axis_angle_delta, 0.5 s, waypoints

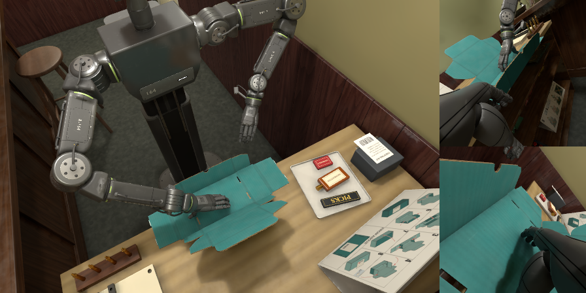R 453 -60 847, 10 1 -100, 7 100 2, 81, tips 13 -32 89, 18 111 89, 3 111 90, -11 111 88, -26 105 69. L 247 213 899, 2 -21 -98, -76 64 -15, 81, tips 12 11 103, 17 -88 105, 3 -90 105, -11 -90 102, -23 -88 85. Base. Camera 887 -135 1818, -55 20 -81, 47 88 -10

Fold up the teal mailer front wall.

right position: -0.9 -0.2 -1.0; rotation: -0.43 0.23 0.87 2.6; thumb: -0.1 0.4 0.4; index: 0.0 0.0 0.0; middle: 0.5 -1.0 0.6; ring: 0.0 0.0 0.0; little: 0.0 0.0 0.0
left position: 4.7 -1.3 -0.6; rotation: -0.75 0.46 0.47 24.5; thumb: 0.0 0.0 0.0; index: 0.0 -0.2 0.0; middle: 0.0 0.0 0.0; ring: 0.0 0.0 0.0; little: 0.0 -0.1 0.0
